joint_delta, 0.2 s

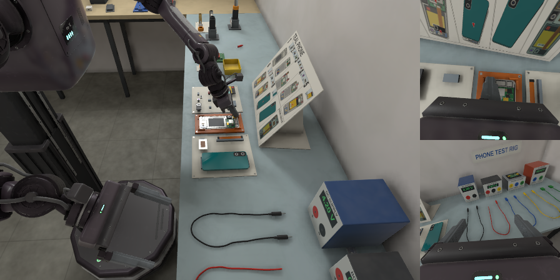R joints 2 102 -93 139 73 -22 -117, 321 -385 222, 88 -15 -45, -20 -98 -7, 110. L joints 55 41 -91 86 -32 -40 -68, 558 174 27, 50 0 -86, -1 -100 0, 0. Torso joints 816. Base. Camera 412 -585 681, 4 69 -73, 100 -5 0

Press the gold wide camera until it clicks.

R500502500502500500500500 L500499501498497503501501 B500500500
